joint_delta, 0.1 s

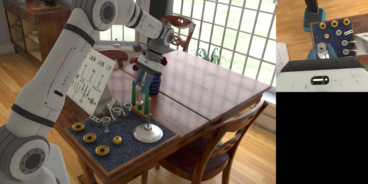R joints -28 38 81 7 86 14, 509 269 275, -43 -9 -90, -20 98 0, 36. Torso joints 519. Base. Camera 109 -573 787, 37 79 -49, 91 -41 3

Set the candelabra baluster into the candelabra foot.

R492520447489535481464
